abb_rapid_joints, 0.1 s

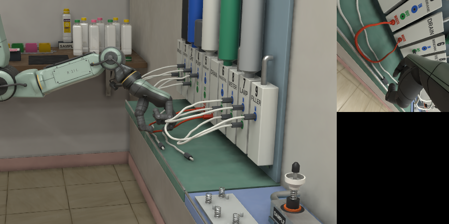R joints 15 4 106 -16 -67 -21, 585 -197 46, -2 -47 -88, 100 -5 0, 12, tips 22 34 128, 24 79 130, 8 53 90, -13 49 80. Torso joints 690. Camera 159 -1747 552, 27 93 -26, 96 -28 2
MoveAbsJ [14.5,3.8,105.5,-15.6,-66.7,-21.0], vmax, fine, tool0;
g_MoveTo 12.2;
Set_thumb [22.5,34.5,128.2];
Set_index [23.6,79.0,130.3];
Set_middle [8.2,52.5,89.7];
Set_ring [-13.3,48.6,79.7];
Set_torso [689.5];

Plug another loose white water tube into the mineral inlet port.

MoveAbsJ [14.3,3.7,105.0,-15.8,-66.2,-20.5], vmax, fine, tool0;
g_MoveTo 12.1;
Set_thumb [22.5,34.3,128.2];
Set_index [23.6,79.1,130.3];
Set_middle [7.4,52.3,90.1];
Set_ring [-13.3,48.6,79.2];
